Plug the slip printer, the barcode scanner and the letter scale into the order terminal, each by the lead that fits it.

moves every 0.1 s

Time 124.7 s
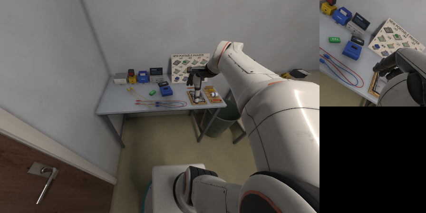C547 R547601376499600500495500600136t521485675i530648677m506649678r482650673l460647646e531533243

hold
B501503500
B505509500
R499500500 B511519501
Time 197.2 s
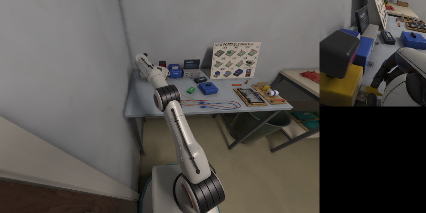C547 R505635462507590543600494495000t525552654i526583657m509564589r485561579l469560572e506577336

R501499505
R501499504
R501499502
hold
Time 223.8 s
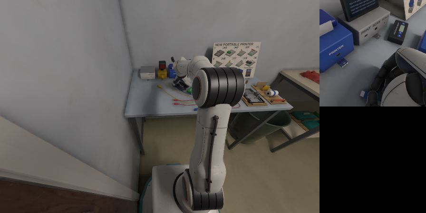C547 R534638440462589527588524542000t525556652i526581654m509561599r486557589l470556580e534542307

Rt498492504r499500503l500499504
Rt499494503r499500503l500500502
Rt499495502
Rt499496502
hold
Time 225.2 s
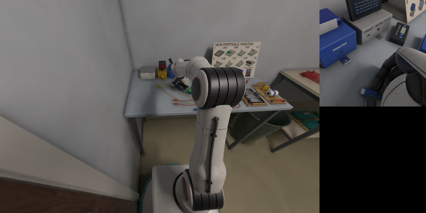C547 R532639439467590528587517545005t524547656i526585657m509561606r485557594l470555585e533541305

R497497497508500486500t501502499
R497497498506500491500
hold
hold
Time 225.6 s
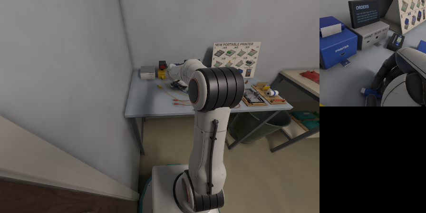C547 R532638439479591536589502546003t524549655i526585657m509561606r485557594l470555585e531540303

hold
hold
R500499500500500499500t500503499i500498500
R501499500501500498500t500505499i500496500
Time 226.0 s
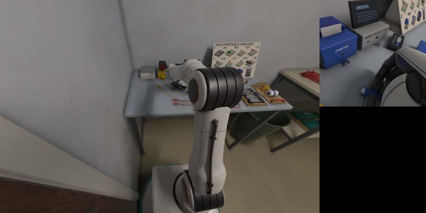C547 R532638439480591535589502546002t524550655i526585657m509561606r485557594l470555585e531540303

Rt500504500
Rt500499500i500500499
R500501499t500501498i500498498m500500498r500500498l500500498
R500502499t501503498i501497498m500499495r500500496l501500496
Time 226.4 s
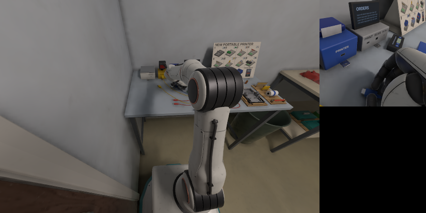C547 R533639439481591536589500546000t524551655i525584656m509561605r485557593l470555584e530540303

R500503499r500500496
R500504499i500496499m500500495r500500496l501501496
R500506499m500500495r500500496l501501496
R500507499t500503499m500500495r500501496
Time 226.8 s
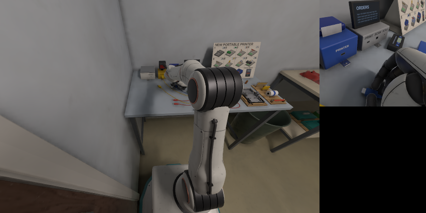C547 R533639440481591537589500546000t525551654i525583656m509561599r486557588l470556580e530540304

R500507499m500500496r500501496l500501497
Rm500501496r500501496l500501497
hold
Rm500502498r500502498l500501498
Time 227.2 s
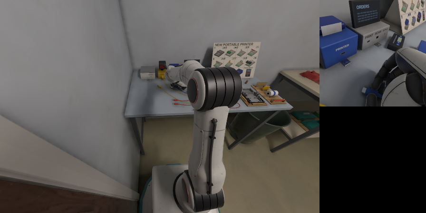C547 R533640440481591537589500546001t525551654i525583656m510562593r486557583l470557575e530540304

R500499499500500500500
hold
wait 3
R500499499
hold
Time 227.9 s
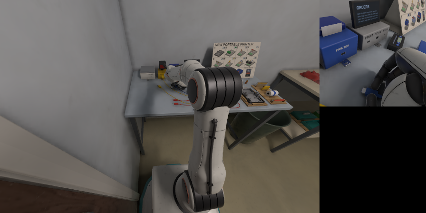C547 R532640440481591537589500546002t525550654i525583657m510563592r486559582l469558574e530540304

hold
hold
Rt500503499i501497499r500501499
Rt500501500i500499500r500501500
Rt500499500i500501500r500499500
Ri500501500r500499500
Rt500499500
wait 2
R501507498
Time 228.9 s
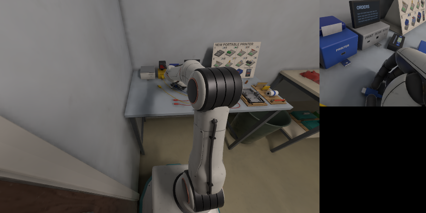C547 R532640440481591537589500546004t525549655i525585657m510563592r486559582l469558574e530540304

R501514498499500500500
R501513498
Ri499500501
Ri499501501
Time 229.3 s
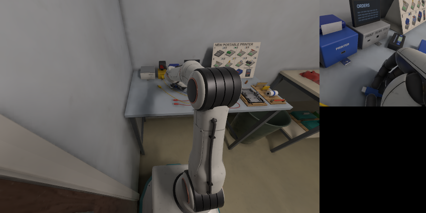C547 R532641440481591536588500547004t526549653i526584656m510563592r486559582l469558574e530541305

hold
Rt498499502i499501502
Ri499501501m499499513r500498512l501497511
R501511498t499503500i500497500m499499511r500499510l501497509
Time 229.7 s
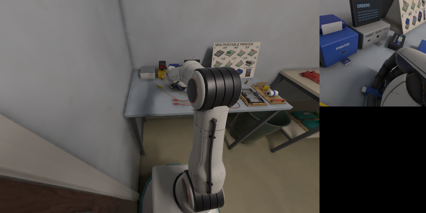C547 R532641440481591536588500547003t526549653i525585655m509562596r486558585l470557577e530541305

R501509498t500510497i502491496m500500504r499500504l501500504
R501508498t501517493i503484492m500500496r499500496l501501496
R501507499t501520491i503482490m500500495r500500496
R501506499m500500496r500501496l501501497
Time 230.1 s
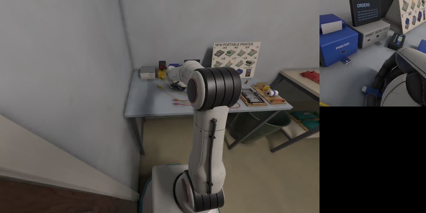C547 R532641440481591536589500547001t526551653i526584655m509562597r486557587l470556579e530541304

R501505499m500500496r500501496l500501497
R503500500i504481491m500500496r500501496l500501497
R510488505500504500500m500500496r500501496l500501497
R518478512500508499500i504481490m500501496r500501497l500501497
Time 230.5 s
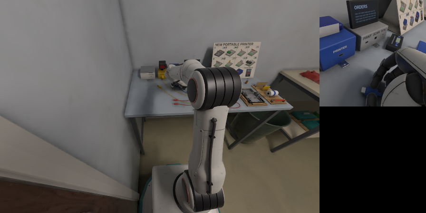C547 R534639440482592536590500544000t525551653i528583656m509562593r486558583l470558575e531541304

R528480521500512499500
R536492527500516498500t501518492i499482490m500502498r499502498l500501498
R539500529501517498500t502520490i499481489
R538501529501517498500r499502498
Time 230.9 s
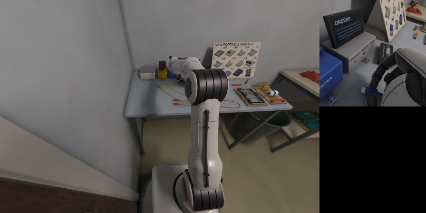C547 R550635453493592539598499522000t525552654i534583656m509564589r486560580l469559572e532547315

R537502528501517498500i500480488
R531504524501514498500i492483489
R518502513501508498500
R507500504
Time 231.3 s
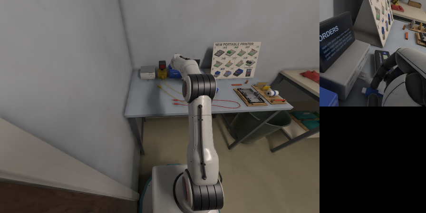C547 R561636461501592539600497505001t521552654i526584657m509564589r485561579l469559572e533559328

Rt507519490i502480488
Rt506516492i503483491m500500499
R499499499501500500500t504512494i501488493m500501497r500501498l500501499
Rt504508496i500491495m500500498
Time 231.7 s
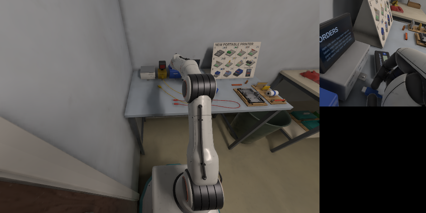C547 R561636461501592540600497505002t523551654i526584657m509565588r485561579l468560572e533558328

R500499499r500501499
Rt502509496m500499501l501499501
hold
hold
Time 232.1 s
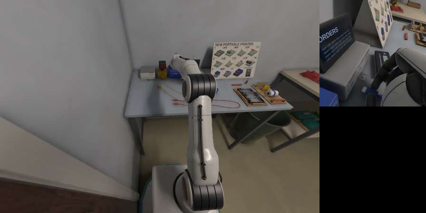C547 R561636461501591540600497505002t526551654i526583656m509564588r486562578l468560572e533558328

Rt499509496m500500501r500500501
hold
hold
hold
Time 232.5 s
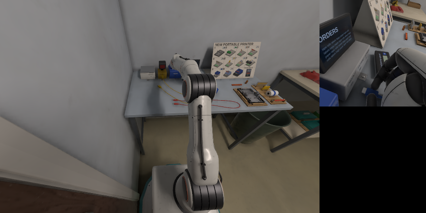C547 R561636461501591540600497505002t525551654i526583656m509564589r486562579l469559572e533558328

hold
hold
hold
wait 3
Rt499509496
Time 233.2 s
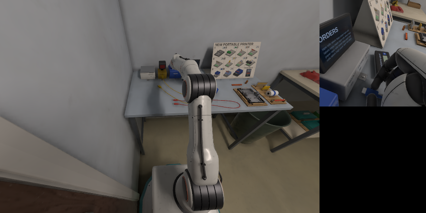C547 R561636461501591540600497505002t524551654i526583656m509564589r486562579l469559572e533558328

hold
hold
hold
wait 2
R500494509502502502500
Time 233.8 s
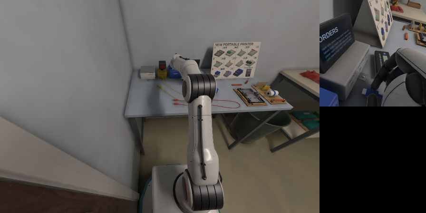C547 R561636461501591540600497505002t523551654i526583656m509564589r486562579l469559572e533558328

R500490517504504504500
R500493513503503503500t500510495i502489494
R500497504t500512494i502487493
Rt501514493i503485492
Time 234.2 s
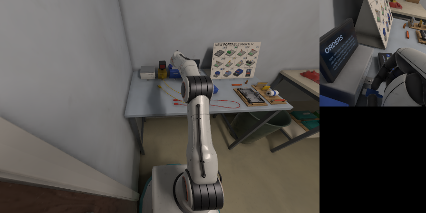C547 R561634466499590543600500501002t523551654i525583656m509564589r486562579l469559572e533562331

R500498499501500500500t500510495i502489494r500500499
Rt500508496i502490495
hold
hold
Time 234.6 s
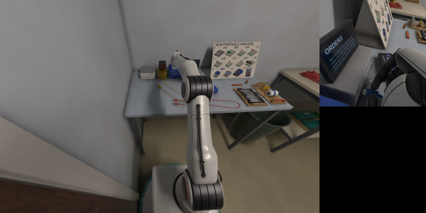C547 R561633466499590544600500501002t522551654i526583656m509564589r486561579l469559572e533562331

hold
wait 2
R501499501
R501499503500500499500
R501499504
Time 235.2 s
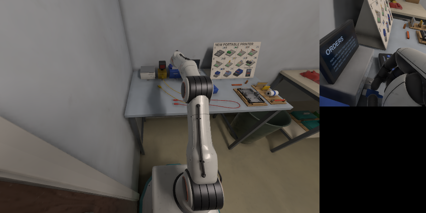C547 R561633467499590544600500501002t522551654i526583656m509564589r486561579l469559572e533563332

R500499504
R500499504
R500499504
Rt501510495r499500500
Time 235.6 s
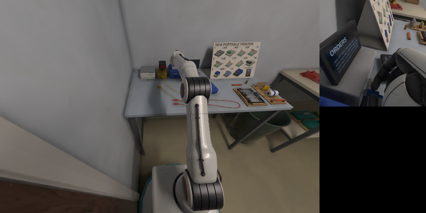C547 R561633469500590544600499501002t520551654i526583656m509564589r486561579l469559572e533565333

R500499501t502512494i502488493
Rt503514493i503486492
Rt503516492i503484491
Rt504518491i504482490
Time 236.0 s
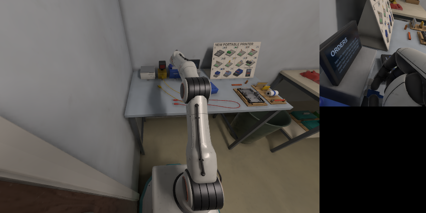C547 R561633469500590544600500501001t520551654i526583656m509564589r485561579l468559572e533565334

Rt504520489i504480488
R499499501
R498499503t505522489i501480489
R498499504
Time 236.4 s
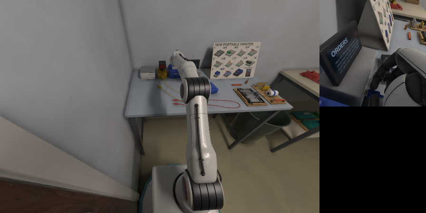C547 R561633469500590544600500501000t519551654i528582656m509564589r485561579l468559572e533566334

R498500504i504479487
R498499503
hold
hold
R499499504
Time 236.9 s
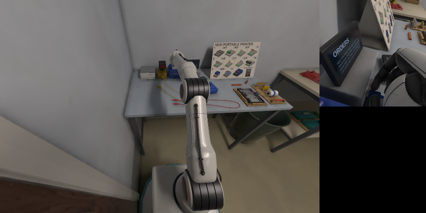C547 R561633470500590544600500500000t517552654i525583657m509564589r485561579l468559572e533567335

R500499505
R500499506
R499499506
hold
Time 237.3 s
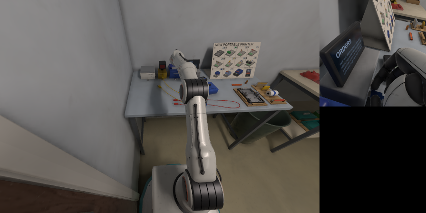C547 R561633472500590544600500501000t516552653i525583657m509564589r485561579l468559572e533569336

hold
hold
R500499500t505511496i502488494
R500499497t499500500i500499500
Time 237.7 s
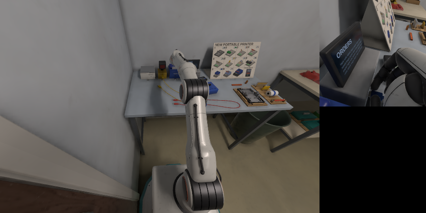C547 R561633472500590544600499501000t516552654i525583658m509564589r485561579l468559572e533568336

Rt500499500i500501500
R501499496t500498500i500502500
R501501486t500497500i500503500
R501502476t501496500i499504500m500499503r500499502l500499502
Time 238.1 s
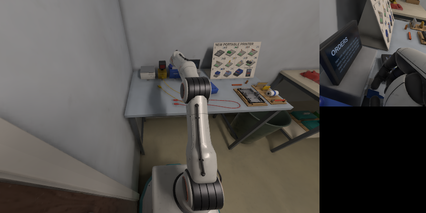C547 R561634467500590544600499501004t516549654i525586658m509564589r485561579l468559572e533565333

R500501479t504496500i499503499m500499508
R501500487t506497501i500502499m500499508r500497508l501497507
Rt506498501m500500509r500498505l501499504
Rm500499507r501496506l502498507
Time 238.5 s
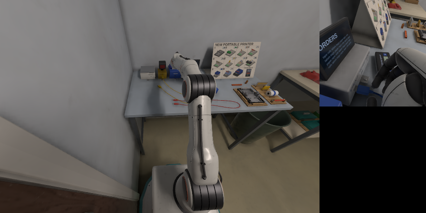C547 R561634463500590544600499501009t523545655i525589657m509562600r485558586l469557578e533559328

Rm500498505r501497505l501499506
R500499499t501500500m500500503l501499505
Rt501503500i500497500m500501503r500502505
R500500499t501505500i501495500
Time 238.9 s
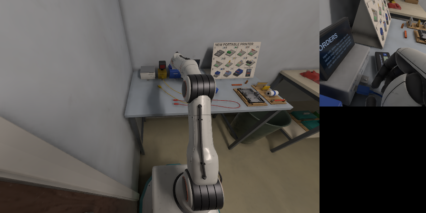C547 R561634463500590544600499501006t524547655i525587657m509562605r486556593l470555584e533559328

R500501499i500495500
Rt500503500i500495500
R500500500t500502500i501495500
R500499502t500503500i501494500
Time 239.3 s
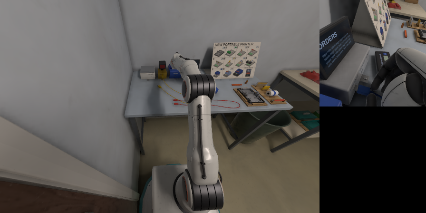C547 R561635463500590544600499501000t525551655i526582658m509562605r486557594l470555584e533560329

R500498504t500503500i501494499
R499498507t500504500i501493499
R498498509t500504500i501492498
R497497510t500504500
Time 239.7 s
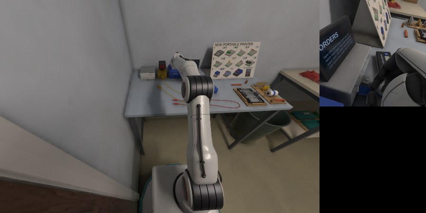C547 R562636465500590543600500500000t525556655i525582660m509562605r486557594l470555584e533562331

R497496510t500504500i501495497
R496496512t500501499i502493496r499500500
R495497513t501506496i503485492m500500497r499500497l500500498
Rt502513492i505478488m500499495r500500496l501501496
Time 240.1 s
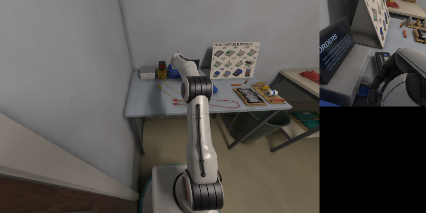C547 R562635466501590543600500498000t525561652i525582658m509562604r486557592l469556583e533563333

R494498514t503518489i506472484r500500496
Rt502513493m500500495r500500496l501501496
Ri505475486m500500495r500500496l501501497
Ri505475487m500500496r500501496l501501497
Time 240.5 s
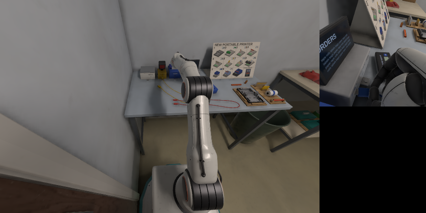C547 R563635466501590543600500498000t526565651i526581657m509562597r486557587l470557578e533563333

R492496513m500500496r500501496l500501497
R493497512m500500496r500501496l500501497
R494497512t502509494i505477488m500500496r500501496l500501497
R493497513t501505496i504481491m500500496r500501496l500501497
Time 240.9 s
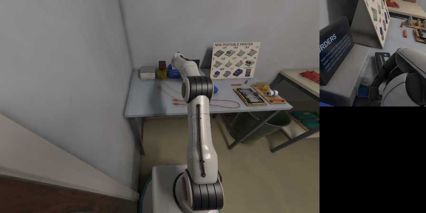C547 R563635466501590543600500498000t526565651i526581657m510562592r486558583l470558574e533563332

Rt500501499i503486494m500501496r499501496l500501497
Rt499496500i502490496m500501496r499501496l500501497
R493497514t499492503i501495499m500501496r500501497l499501497
Rm500502500r500503500l500500501
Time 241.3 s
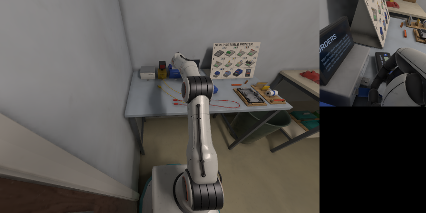C547 R563635466501590543600500498000t525559652i526581657m510563586r486560577l468560570e533563333

Rt500501500i502490496m500500505r500501504l501498504
R495498513t502511494i504481491m500499507r500499505l502498505
R497498511t503519490i506474486m500499503r500499502l501499502
Rt502514492m500501499r500501499
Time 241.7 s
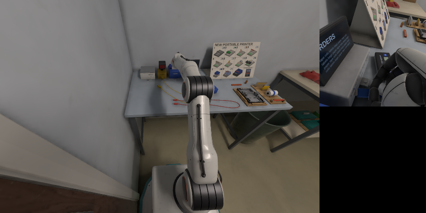C547 R564635466501590544600500499000t525564651i526579656m510563592r486560582l469558574e533563332

R494496513t502511495i503479490r499501498l500501499
Rt502508496i504482491
Rt501505497i503484493m500500501r499500500l501500500
Rt501502499i503487495m500499502r500499502l501499501
Rt501500500i502490496m499499503r500499503l501499503
Rt500496502i501493498m499500500r500501500l501500500
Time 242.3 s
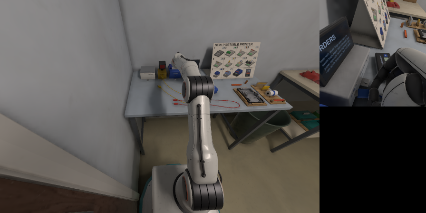C547 R564635466501590544600500499000t525563651i526579657m509563593r486559583l469558575e533563332

R495498512t500495502i501495499m500500501r501500500l501500500
R497498510t500498501i501493498m500500502r500499502l501499502
Rm500499505r500498504l501499504
R500503503i501495498m500499505r500499504
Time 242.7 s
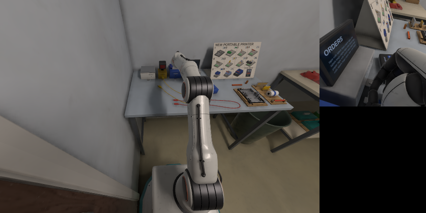C547 R563634467500589545600500500000t525559653i526576657m509563594r486559584l470557577e533564333

R501499500t500502500i501495498l500500502
R501497499i501495497
Rt500503499i501494497
Rt500504498
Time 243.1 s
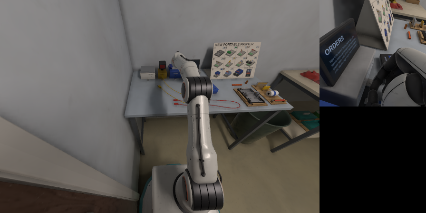C547 R563635468500590544600499501000t525559653i527575657m509562598r486558587l469557579e534564333

Rt500505498i501493496m500501500
Rt500502500i500496498m500500496r500501496l501501497
R500499501t500499501i500499499r499501496
R500499502m500501497
